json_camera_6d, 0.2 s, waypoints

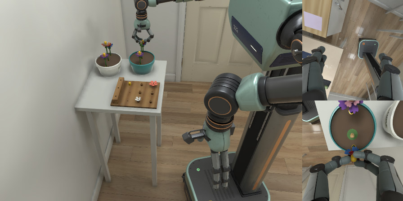R -46 -336 1478, 3 72 70, -99 -7 11, 5, tips 0 -13 129, 12 9 130, -12 10 131. L 157 158 688, 3 72 69, -19 -68 71, 126, tips 0 75 145, 12 -74 147, -12 -74 147. Base. Camera 931, -2 -72 -69
{"right": {"position": [-0.046, -0.336, 1.478], "rotation": [-0.122, 0.693, -0.710, -0.992, -0.066, 0.106], "gripper": 0.005, "thumb": [0.000, -0.013, 0.129], "index": [0.012, 0.009, 0.130], "middle": [-0.012, 0.010, 0.131]}, "left": {"position": [0.157, 0.158, 0.688], "rotation": [-0.981, 0.152, -0.121, -0.192, -0.677, 0.711], "gripper": 0.126, "thumb": [0.000, 0.075, 0.145], "index": [0.012, -0.074, 0.147], "middle": [-0.012, -0.074, 0.147]}, "base": [0.000, 0.000, 0.000]}

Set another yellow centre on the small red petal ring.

{"right": {"position": [-0.047, -0.336, 1.478], "rotation": [-0.122, 0.693, -0.710, -0.992, -0.066, 0.106], "gripper": 0.014, "thumb": [0.000, -0.018, 0.129], "index": [0.012, 0.014, 0.130], "middle": [-0.012, 0.015, 0.131]}, "left": {"position": [0.157, 0.158, 0.688], "rotation": [-0.981, 0.152, -0.120, -0.192, -0.677, 0.710], "gripper": 0.126, "thumb": [0.000, 0.075, 0.145], "index": [0.012, -0.074, 0.147], "middle": [-0.012, -0.074, 0.147]}, "base": [0.000, 0.000, 0.000]}
